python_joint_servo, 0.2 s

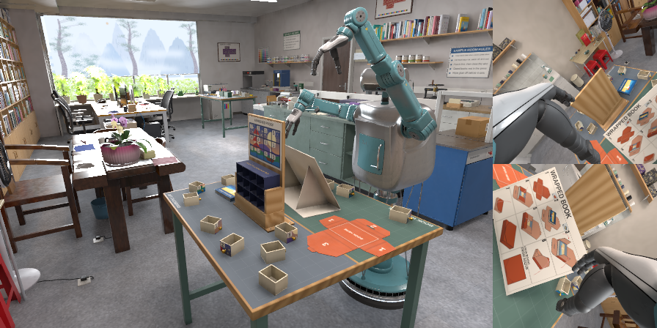R joints 112 48 -84 113 74 -77 30, 524 -182 270, 13 -21 -97, 85 53 0, 65, tips 15 9 125, 21 87 126, 4 90 125. L joints 145 -1 -33 10 35 -108 6, 545 191 600, 1 0 -100, -100 0 -1, 96, tips 15 12 123, 21 -106 124, 4 -106 125. Torso joints 285. Base. Camera 1236 1314 628, -28 -91 -30, -95 30 -3
right.servo_j([1.962, 0.843, -1.464, 1.972, 1.298, -1.351, 0.531])
right.gripper.move(0.065)
right.move_thumb(0.015, 0.009, 0.125)
right.move_index(0.021, 0.087, 0.126)
right.move_middle(0.004, 0.090, 0.125)
left.servo_j([2.534, -0.013, -0.580, 0.170, 0.608, -1.879, 0.112])
left.gripper.move(0.096)
left.move_thumb(0.015, 0.012, 0.123)
left.move_index(0.021, -0.106, 0.124)
left.move_middle(0.004, -0.106, 0.125)
torso.move(0.285)
base.move(0.000, 0.000, 0.000)

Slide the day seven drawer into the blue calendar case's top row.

right.servo_j([1.936, 0.831, -1.475, 1.971, 1.264, -1.325, 0.519])
right.gripper.move(0.072)
right.move_thumb(0.015, 0.003, 0.125)
right.move_index(0.021, 0.091, 0.126)
right.move_middle(0.004, 0.091, 0.125)
left.servo_j([2.548, -0.021, -0.581, 0.138, 0.607, -1.866, 0.102])
